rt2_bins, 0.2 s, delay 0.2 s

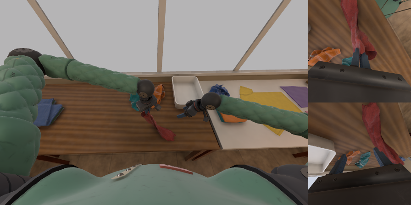R 500 -188 215, 23 46 -86, -78 61 12, 81. L 486 40 239, 0 0 -100, -57 82 0, 5. Base. Head 0 52. Camera 137 -3 794, 61 0 -79, 0 -100 0

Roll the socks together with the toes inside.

0 128 128 128 128 128 128 67 133 124 149 127 128 135 250 128 128 128 128 128
